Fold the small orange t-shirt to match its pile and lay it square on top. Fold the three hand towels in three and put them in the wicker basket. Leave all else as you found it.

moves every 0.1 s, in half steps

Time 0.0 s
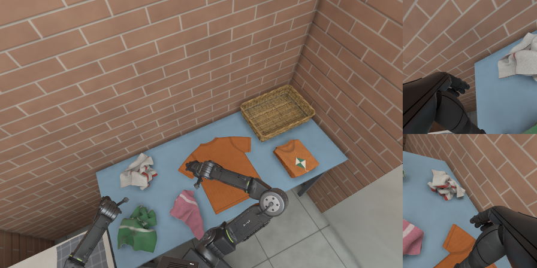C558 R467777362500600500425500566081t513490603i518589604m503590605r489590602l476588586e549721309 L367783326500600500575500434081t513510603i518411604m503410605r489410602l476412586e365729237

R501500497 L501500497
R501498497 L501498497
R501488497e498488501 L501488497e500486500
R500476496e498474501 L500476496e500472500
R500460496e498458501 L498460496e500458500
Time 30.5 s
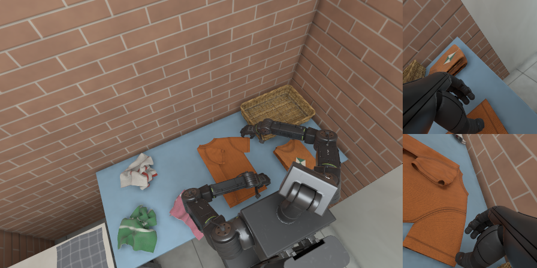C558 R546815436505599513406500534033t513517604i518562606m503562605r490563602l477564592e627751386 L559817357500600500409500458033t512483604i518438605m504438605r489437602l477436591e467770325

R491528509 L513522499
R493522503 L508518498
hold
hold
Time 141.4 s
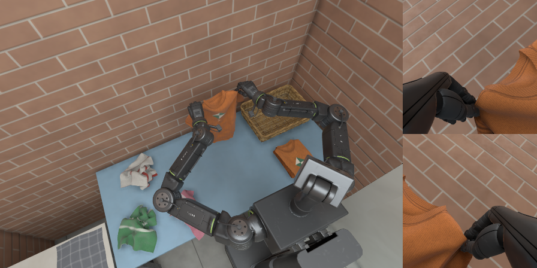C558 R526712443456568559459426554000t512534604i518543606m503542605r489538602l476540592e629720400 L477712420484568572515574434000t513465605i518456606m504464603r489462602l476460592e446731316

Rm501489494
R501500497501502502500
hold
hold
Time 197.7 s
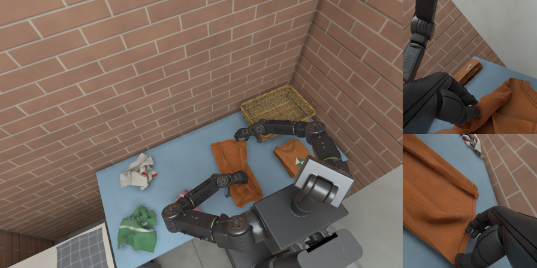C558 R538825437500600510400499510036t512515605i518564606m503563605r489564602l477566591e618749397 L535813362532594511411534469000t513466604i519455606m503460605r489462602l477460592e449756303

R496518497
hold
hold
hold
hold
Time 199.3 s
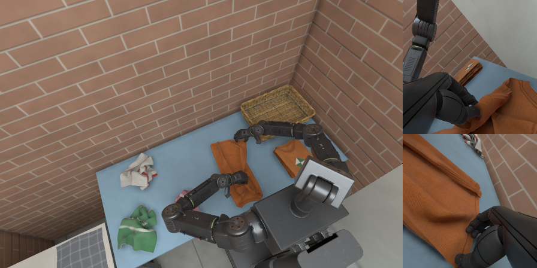C558 R538828437499600509400498510036t512515605i517564605m503563605r489564602l477566591e616752396 L535813362532594511411534469000t513466604i519455606m503460605r489462602l477460592e449756303

R497506499
R496508500i501496500l500494500
R493506499t501505500i500496500m500495500r500496500l500495500
R495506498t501505500i500496500r500496500l500495500
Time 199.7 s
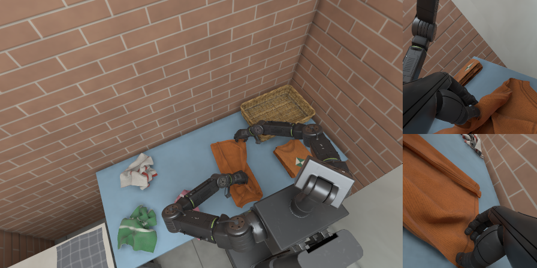C558 R537828437499600509400498510029t512517605i518559605m503558605r489558602l477559592e616752396 L535812362532594511411534469000t513466604i519455606m503460605r489462602l477460592e449756303

R495506498t501506500i500496500m500495500r500496500l500495500
R495508498t501506499i500496500m500495500r500496500l500495500
R493508499t501506499i500496500m500495500r500496500l500495500
R495506498t501506500i500496500m500495500r500496500l500495500
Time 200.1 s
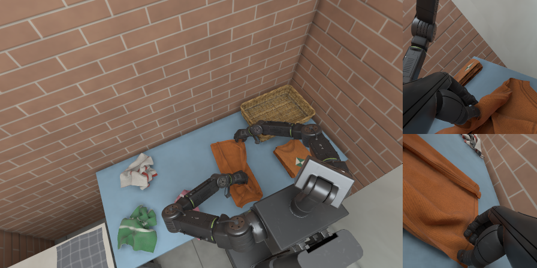C558 R536828437499600509400498510019t512522604i517554605m503552605r489553602l477553592e615752396 L535812362532594511411534469000t513466604i519455606m503460605r489462602l477460592e449756303

Ri500496500m500495500r500496500l500495500
Rt500504500i500496500m500495500r500496500l500495500
R501508497t500506500i500496500m500495500r500496500l500495500
Rt500506500i500496500m500495500r500496500l500495500
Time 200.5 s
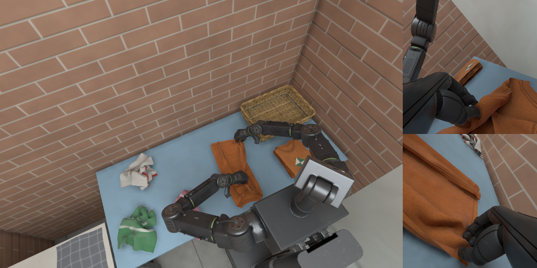C558 R535828437499600509400498510010t512525605i517550605m503547605r489548602l477547592e614752396 L535813362532594511411534469000t513466604i519455606m503460605r489462602l477460592e449756303

Rt501506500i500496500m500494500r500496500l500495500
Rt501507499i500496500m500494499r500495500l500495500
Rt501508499i500495500m500494499r500495500
Rt501503499i500495500r500495500
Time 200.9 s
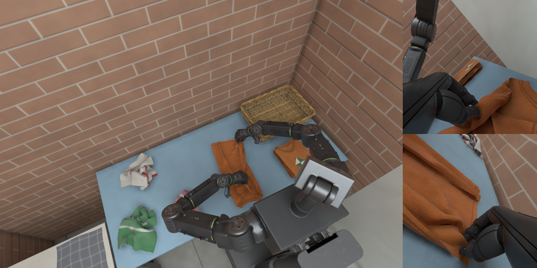C558 R535828437499600509400498510003t512528605i517546606m503543606r489543602l476541592e614752396 L535812362532594511411534469000t513466604i519455606m503460605r489462602l477460592e449756303

Ri500494499m501497499r500495500
Ri500494498m501498499
Rt502513497m501495498
Rt504528489i499488495m501491496
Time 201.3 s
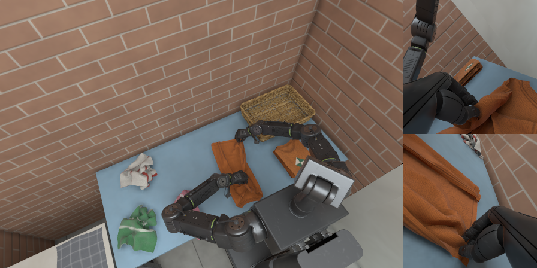C558 R535828437499600509400498510001t512528605i518543605m503542606r489538602l476540592e614752396 L535813362532594511411534469000t513466604i519455606m503460605r489462602l477460592e449756303

Rt506540478i498481490m501488493
Rt507542474i497479488m502486491
Rt506543474i495479489m501485492
Ri497478488
Rm502485492
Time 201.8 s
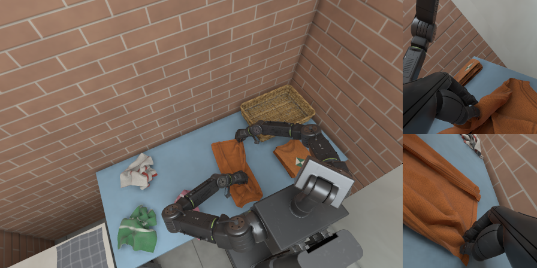C558 R535828437499600509400498510000t512530605i518542606m503542607r489538602l476540592e614752396 L535812362532594511411534469000t513466604i519455606m503460605r489462602l477460592e449756303

Rm502484491
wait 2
R498496501505498496500
R495490504509496491500
R488478508516494486500
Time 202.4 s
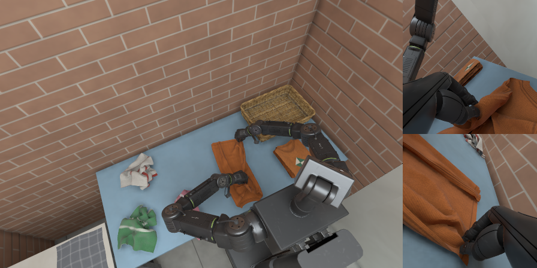C558 R535827438501599512400500508000t512530605i518542606m502542607r489538602l476540592e614751397 L535813362532594511411534469000t513466604i519455606m503460605r489462602l477460592e449756303

R483468510520490482500
R477464507523488478500
R473468504523486478500
R472476502519486480500
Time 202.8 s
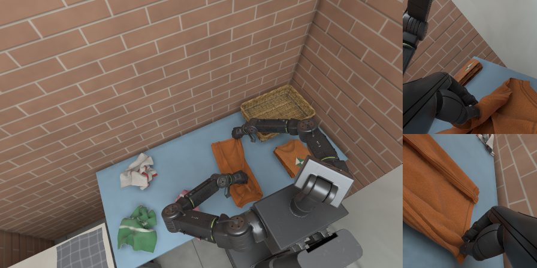C558 R531821440512596525401512502000t512530605i518542606m502542607r489538602l476540592e609745399 L535812362532594511411534469000t513466604i519455606m503460605r489462602l477460592e449756303

R476484500515488484500
R486490498
R493496499505496496500
R499498498
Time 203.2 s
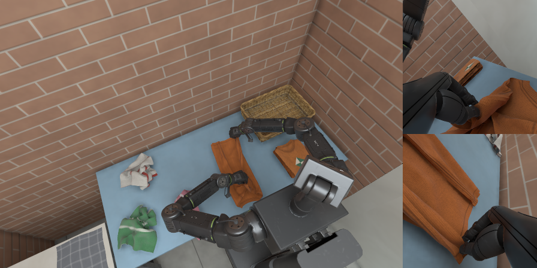C558 R528820440516594531402517498000t512530605i518542606m502541607r489538602l476540592e605742399 L535813362532594511411534469000t513466604i519455606m503460605r489462602l477460592e449756303

hold
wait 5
R496502495503498496500 L496504497501502497500
R490502493505494491500 L491508495
R481504491508490485500 L483514492502502495500
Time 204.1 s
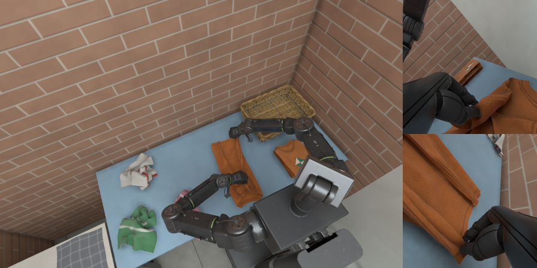C558 R528820440517593532402519497000t512530605i518542606m502541607r489538602l476540592e603742399 L534813362533594511411535470000t513466604i519455606m503460605r489462602l477460592e449757302

R476506491510486480500 L478518491504500494500
R475508490509486478500 L475522490505500491500
R478508491510486480500 L477524489505500491500
R483512492511488481500 L480528490503500492500
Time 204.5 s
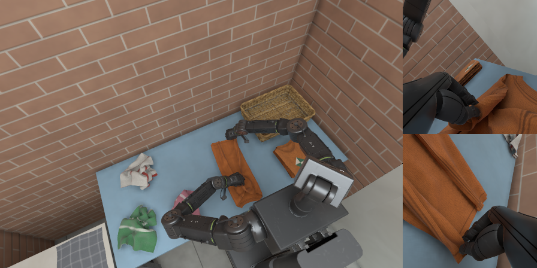C558 R524821439525589538405531491000t512530605i518542606m503541606r489538602l476540592e595742398 L530816361538592513413540471000t513466604i519455606m503460605r489462602l477460592e450760297

R488516493509490482500 L482528491502500495500
R490520493508492485500 L485528492502500495500
R493522494507492486500 L488526493
R496522497506494489500e468504488 L492524493
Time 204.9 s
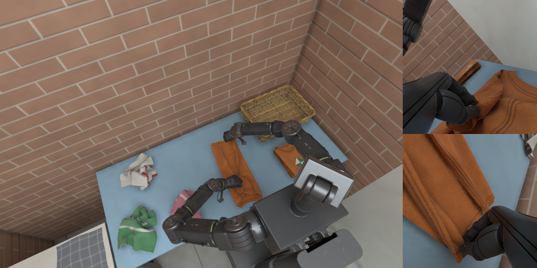C558 R522823438531584544409541487000t513530605i518542606m503541606r489538602l476540592e589743396 L527820359541590513414543472000t513466604i519455606m503460605r489462602l477460592e451763293

R498520496 L496518495
L498512496
hold
hold
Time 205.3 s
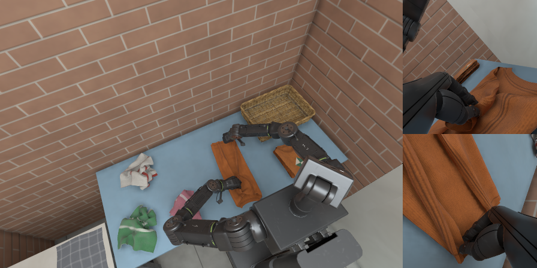C558 R521826438533582546411544487000t513530605i518542606m503541606r489538602l476540592e586744395 L527822359541590514414543472000t513466604i519455606m503460605r489462602l477460592e451764292

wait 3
R504502500
hold
L502502499
hold
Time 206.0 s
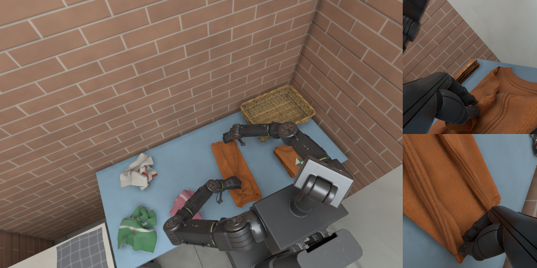C558 R522826438533582546411544487000t513530605i518542606m503541606r489538602l476540592e586744395 L527823359541590514414543472000t513466604i519455606m503460605r489462602l477460592e451764292

hold
R502500499499500503500t505539478i498480490m502488493r500502500l500501500 Lt505465479i497523488m502509494r500498500l500499500
R502500499497500504500t503522490i499493496m501500497r500508501l498507501 L501502497500500504500t502482491i498510495m501498498r500492501l499494501
R499500498495502509500t500500498i500510500m501512499r500514501l499514501 L499502498497500508500t500505499i499492500m500489500r500486501l499486501
R499500498494502511500t500490500i500514500m501513500r499516500l500516500 L499502498497500512500t499514500i500487499m500486500r499484500l500482500
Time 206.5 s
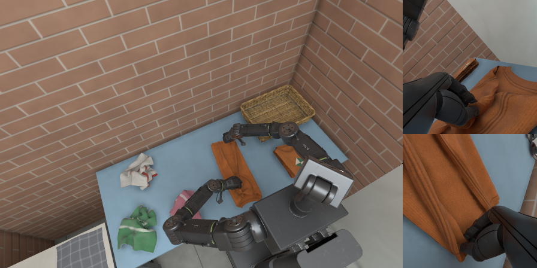C558 R521826438531584544410541486003t513532604i517547606m503548605r489548603l475549593e587744395 L526823359538591513413541471001t513466603i518451606m503454605r489452603l476451593e451764293

R499500498493502514500t500487500i500515499m500514499r501512500 L499502498495500513500t499517501i500487499m501485500r501488500l501485500
R499500498493502514500i500510499r501508499 L499502498495500513500i500492499r501492499l501493499e490472525
R499500498493502514500t500496500i500503500m500504499l501504500 L499502498495500513500t500504500i500498499m501495500l501497499
R499502498493502512500 L500502500495500513500i500501500m500499500
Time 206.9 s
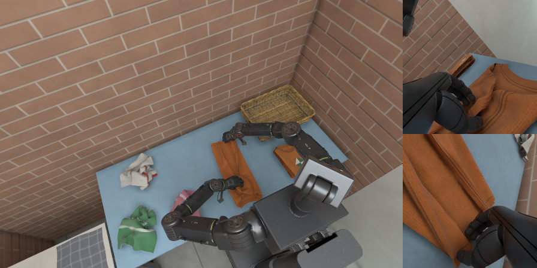C558 R521826438525588541407533486026t513520604i517559605m503559605r490558602l476559592e590745396 L526823359531594510410533470026t512480604i518442605m503441605r490442602l477441592e449760296

R499502498493500510500t500501500m500499500 L500502500496500511500t500499500
R500502500495500509500i500499500 L502502499497500508500
R502500499 L501502497t500496500r500504500l500504500
Lt501490498i500503499m500502500
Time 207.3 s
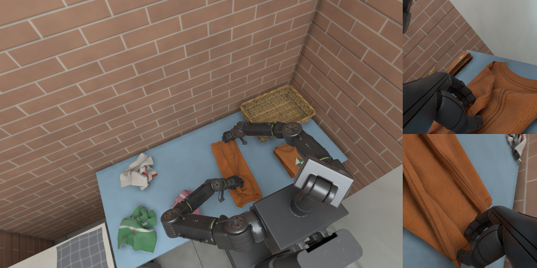C558 R520826438521590538405528485024t513521604i517558605m503558605r490558602l477560592e591746396 L525823359527596509409529470023t513478604i518442605m503442605r490443602l477442591e449758298

Lt501487497i500506499m500503500r500504500l500504500
Lt501491498i500505499r500503500l500503500
Lt500498500i500502500
Lt500503501r500503500l500503500
hold
Lt499503501i500499500l500502500
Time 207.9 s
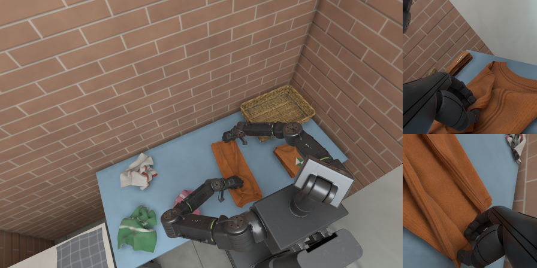C558 R520826438521590538405528485024t513521604i517558605m503558605r490558602l477560592e592746396 L525823358527596509409528470013t513471603i518447605m503444605r490449602l477447591e449758298

Lt499503501
hold
Lt500502501
hold
R499500498t500497500i500503500m500503500r500503500l500504500 Lt500501500i500499500
R491500495499502503500t500495500i500505500m500505500r500505500l500506500 L495500498499500503500t500503500i500497500m500498500r500497501l500497501
R479500492497502508500t500495500 L487500495499500507500t500507501i500494501m500495501r500492501l500491501
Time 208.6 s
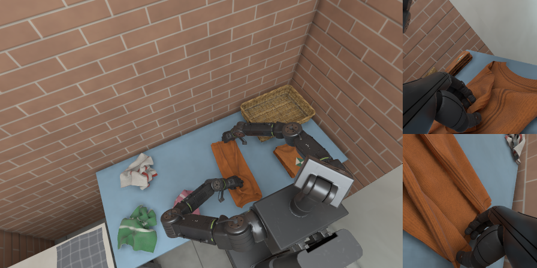C558 R519826438520590538405527486031t512518604i517561605m503561605r490562602l477564592e591746396 L525823358526596509409528470019t513475604i518444605m503444605r490448602l477446592e449758298

R465500488493502514500 L479500492496500511500t500510501i500492501m500493501r500490500l500490500
R457500485491502518500 L471500489495500513500t500508500m500494500r500491500l500491500
R458500482489502519500 L467500487494500516500r500494500l500494499
R466498485489502519500 L465498486495498518500l500497500
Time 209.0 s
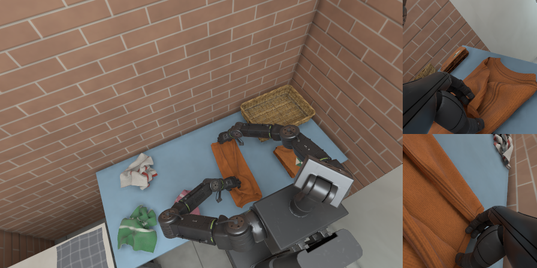C558 R512826435512594532403517485034t512516604i517563605m503563605r490563602l477566592e588749394 L519823357519598506407520469034t512484605i518437606m503437605r490437602l477436592e447754298

R482492486488502517500 L466494485495496518500t500501500
R496480486486502518500 L467486482493494519500
R511456477485504516500 L465472481493488519500
R522436463483508515500e571460533 L464458479491482519500
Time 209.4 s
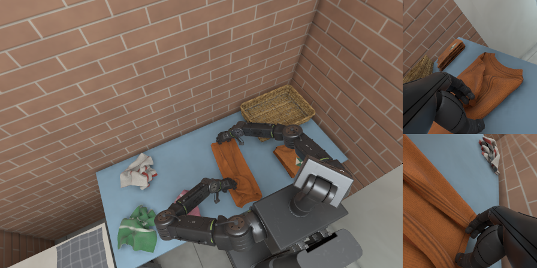C558 R511821432503597525401507486034t512516604i517563605m503563605r490563602l477566592e592750395 L513820354508600503407508464035t512484605i518437606m503437605r490437602l477435592e444749295

R533424447481510511500e581446535 L469452481492476517500
R539430437480510509500e580446529 L474454481493474514500
R544452433482512504500 L484466485495474509500
R549474431483514501500 L495480489497476504500
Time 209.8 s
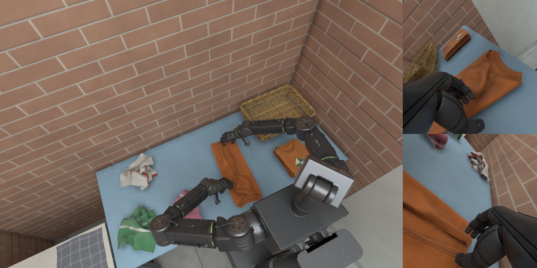C558 R517810422499599515400500493034t512516604i517563605m503563605r490563602l477566592e605741400 L508812351500600501413500450035t512484605i518437606m503437605r490437602l477435592e441744289

R558492426485518501500 L502492490498476501500
R571500420485524501500 L506496489500476500500
R582502415485528501500 L509498487500476500500
R590502409485530501500 L510498484500476500500
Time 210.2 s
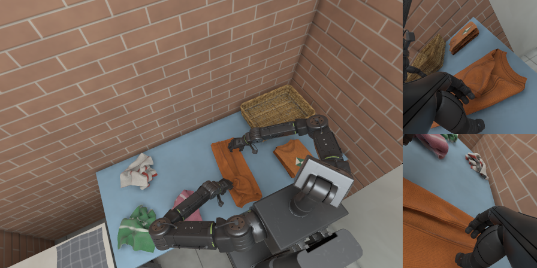C558 R528810409500600507400500507034t512516604i517563605m503563605r490563602l477566592e619739400 L509811349500600500421500438035t512484605i518437606m503437605r490437602l477435592e441744286

R591502407487530500500 L509498482500476500500
R587502404489530501500 L509498482500476500500
R580502403491530500500 L511500481500474500500
R569502403494528501500e567526469 L509502482500474500500
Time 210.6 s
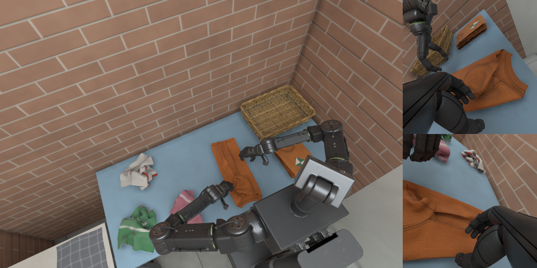C558 R542810392500600501403500524034t512516604i517563605m503563605r490563602l477566592e635744395 L510811346500600500431500427035t512484605i518437606m503437605r490437602l477435592e442745282

R558504402497526499500e549528473 L512502483501474502500
R546506401497524499500 L516504486502474499500
R538508398499522498500 L524508489500472500500
R531510397499520498500 L529510491500472500500
